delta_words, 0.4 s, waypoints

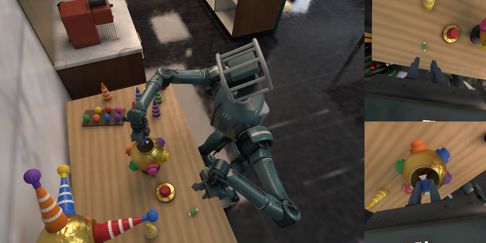R -208 1073 659, 0 100 2, 23 -2 97, 19. L 80 1067 393, -23 97 -6, -30 -1 95, 29. Base. Camera 1334, -1 81 59, 100 1 0

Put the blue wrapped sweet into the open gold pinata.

R right 8 down 52 near 4 tipnear 1 ccw 1 tipright 1 close 3 L right 0 B500500500
